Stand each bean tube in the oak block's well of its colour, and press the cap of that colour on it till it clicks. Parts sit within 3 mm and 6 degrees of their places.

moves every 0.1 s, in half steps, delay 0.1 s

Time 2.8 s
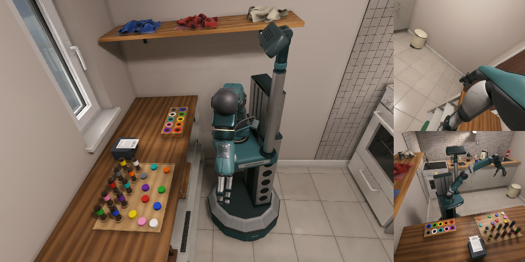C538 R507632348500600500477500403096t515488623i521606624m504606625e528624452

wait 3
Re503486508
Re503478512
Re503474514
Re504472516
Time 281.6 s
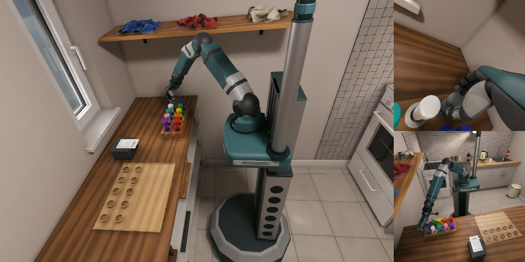C538 R437688573500600500439500579040t516519625i522574626m504574625e499577501

R500496500
R500488500i499500500
R502482499
R504484500
R505488502
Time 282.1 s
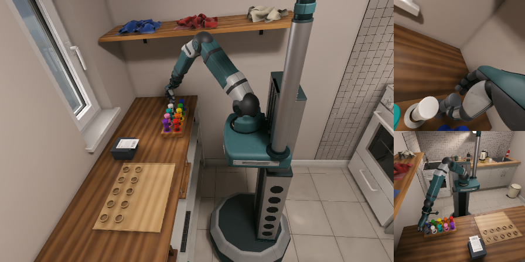C538 R437686573500600500439500579040t515519625i521574626m504574625e499576500

hold
hold
Rt500507500i500493500m500494500
Rt500513500i500487500m500488500
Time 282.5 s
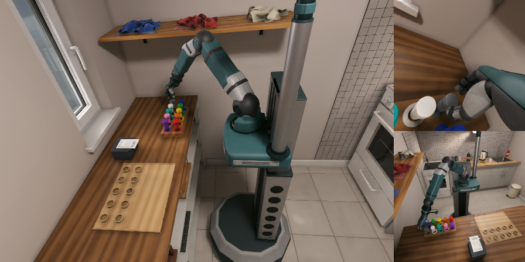C538 R438684573500600500439500579040t515519625i521574626m504574625e500575499

Rt500512500i500488500m500488500
Rt501510498i500492498m500496499
Rt500503500i500497500m500497500
Rt501509497i500492498m500496499
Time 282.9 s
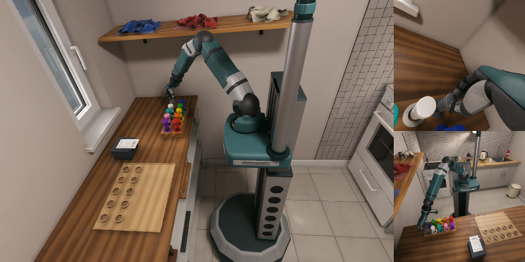C538 R438684573500600500439500579014t515532624i521561625m504562625e500575499

Rt502521492i499484495m500491497
Rt500505499i500497499m500498499
Rt499492503i501507502m500502501
R500506500
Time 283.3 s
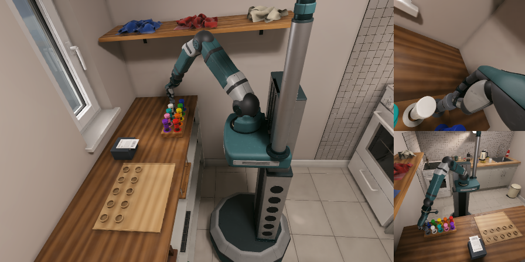C538 R438684573500600500439500579000t516543621i520553624m504556623e500575499

R500512500
R500514500
R499518498t500498500i500502500
R500524500500500500500
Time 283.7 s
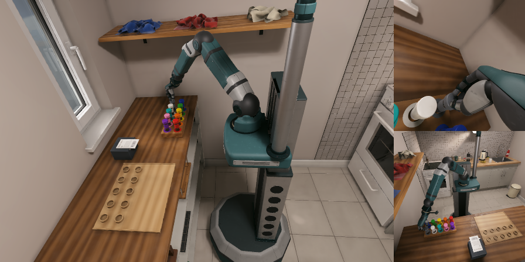C538 R438685574500600500439500579009t515535624i521559625m504560625e500576500

R502528499t500498501m500501501
R502530499i500502501
R502532499t500499501
Rt500505499i500497500m500499500
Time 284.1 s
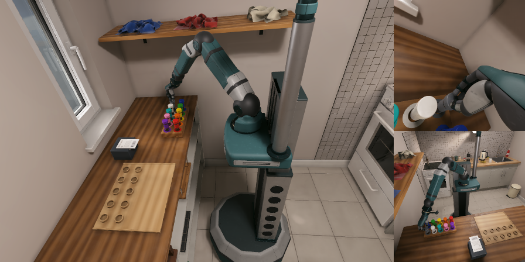C538 R438685574499600501439499579010t515535624i521559625m504560625e499576500

Rt501509497i499494498m500497499
Rt501507498i500496498m500498499
Rt501505499i500497499
R501530502t501501500i500499500m500501501
R499514503t500502500i500500501m500501501
